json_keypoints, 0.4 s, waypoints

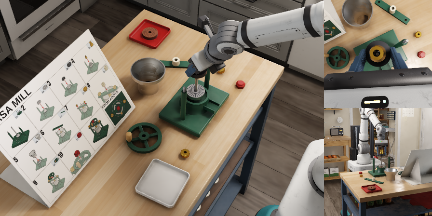R 535 -13 184, 46 -19 -87, -38 -92 -1, 53. Base. Camera 142 834 1116, 33 -55 -77, -86 -52 0
{"arm": {"points": [479.1, 8.8, 287.6, 548.7, 20.3, 183.8, 520.6, -47.3, 183.3]}, "base": [0.0, 0.0, 0.000]}

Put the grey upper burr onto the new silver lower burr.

{"arm": {"points": [478.1, 8.2, 229.6, 545.4, 13.8, 125.9, 522.1, -42.1, 125.5]}}
